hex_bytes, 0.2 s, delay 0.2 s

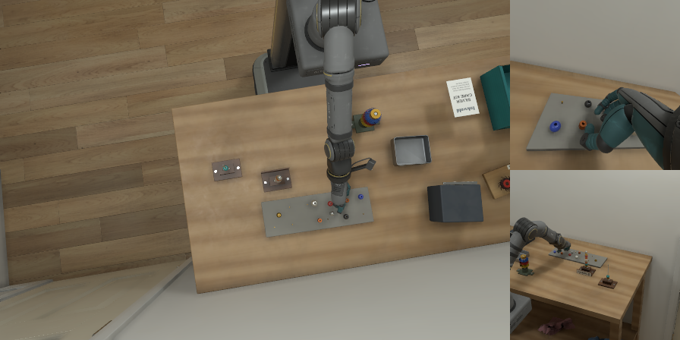R 275 974 15, 43 89 -15, -33 0 -95, 12, tips 15 22 90, 14 56 91, 5 36 63. Base. Camera 1011, 0 99 11, 100 0 0

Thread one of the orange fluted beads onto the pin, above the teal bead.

7FA80789E800800800DAB800800800800800800800800800800800800
